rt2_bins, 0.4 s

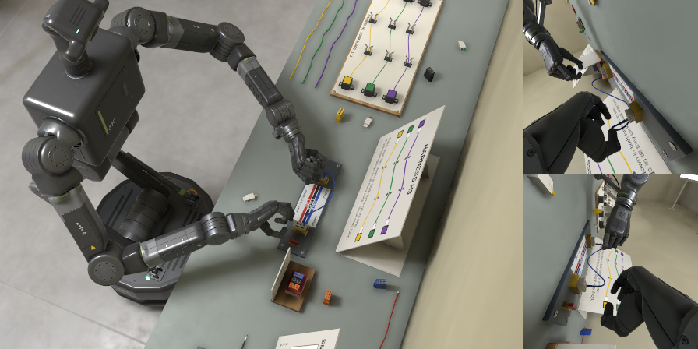R 607 -56 98, 87 5 -50, 11 95 29, 9, tips 18 30 106, 18 64 108, 6 44 74, -10 41 66, -21 39 59. L 631 150 72, 95 2 -32, 0 100 5, 9, tips 17 -30 107, 18 -64 108, 7 -44 74, -10 -40 66, -22 -39 59. Base. Camera 862 -722 1724, -21 43 -88, 92 39 -4

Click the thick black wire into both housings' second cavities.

0 114 79 146 156 168 102 231 128 128 128 128 128 128 128 128 128 128 128 128 128 128 128 114 132 138 127 130 128 231 128 128 128 128 128 128 128 128 128 128 128 128 128 128 128 128 128 128
